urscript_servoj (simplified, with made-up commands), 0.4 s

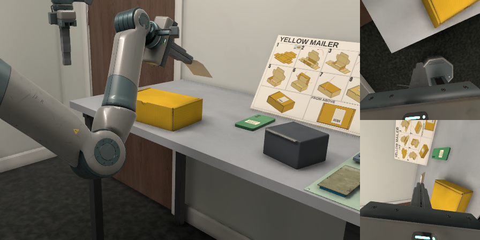R joints 42 13 -24 117 -159 84 -73, 747 -83 217, 83 34 -44, -40 -17 -90, 0. L joints 113 49 -104 129 -77 83 -102, 462 220 183, 0 0 -100, 0 -100 0, 0. Torso joints 648. Base. Camera 146 -1067 403, 48 82 -31, 86 -50 2
right: servoj([0.7391, 0.2311, -0.4215, 2.0364, -2.7793, 1.4618, -1.2795])
right: rq_move(254)
left: servoj([1.9666, 0.8504, -1.8127, 2.2595, -1.3403, 1.4558, -1.7769])
left: rq_move(255)
set_torso([0.648])
set_base([0.000, 0.000, 0.0000])

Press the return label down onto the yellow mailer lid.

right: servoj([0.7372, 0.2342, -0.4177, 2.0265, -2.7750, 1.4529, -1.2829])
right: rq_move(245)
left: servoj([1.9629, 0.8407, -1.8136, 2.2491, -1.3404, 1.4551, -1.7785])
left: rq_move(254)
set_base([-0.051, 0.069, 0.0022])
